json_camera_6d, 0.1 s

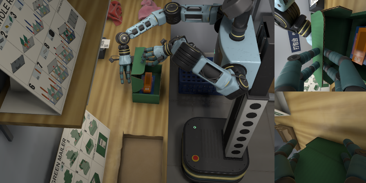R -50 -68 1771, 13 97 22, 18 -24 95, 104, tips 19 -60 131, 19 60 131, -19 59 131, -19 -59 131. L 35 -163 1680, -80 29 53, 59 55 59, 0, tips 19 7 131, 19 -7 130, -19 -8 130, -19 7 132. Base. Camera 2235, -3 -62 -78
{"right": {"position": [-0.050, -0.068, 1.771], "rotation": [-0.975, 0.080, 0.209, 0.185, -0.239, 0.953], "gripper": 0.104, "thumb": [0.019, -0.060, 0.131], "index": [0.019, 0.060, 0.131], "middle": [-0.019, 0.059, 0.131], "ring": [-0.019, -0.059, 0.131]}, "left": {"position": [0.035, -0.163, 1.680], "rotation": [0.118, -0.783, 0.610, 0.589, 0.550, 0.592], "gripper": 0.000, "thumb": [0.019, 0.007, 0.131], "index": [0.019, -0.007, 0.130], "middle": [-0.019, -0.008, 0.130], "ring": [-0.019, 0.007, 0.132]}, "base": [0.000, 0.000, 0.000]}

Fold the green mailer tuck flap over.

{"right": {"position": [-0.049, -0.068, 1.772], "rotation": [-0.978, 0.085, 0.192, 0.168, -0.234, 0.957], "gripper": 0.104, "thumb": [0.019, -0.059, 0.131], "index": [0.019, 0.060, 0.131], "middle": [-0.019, 0.059, 0.131], "ring": [-0.019, -0.060, 0.131]}, "left": {"position": [0.046, -0.152, 1.692], "rotation": [0.118, -0.782, 0.611, 0.598, 0.547, 0.585], "gripper": 0.002, "thumb": [0.019, 0.010, 0.130], "index": [0.019, -0.010, 0.130], "middle": [-0.019, -0.010, 0.130], "ring": [-0.019, 0.009, 0.131]}, "base": [0.000, 0.000, 0.000]}
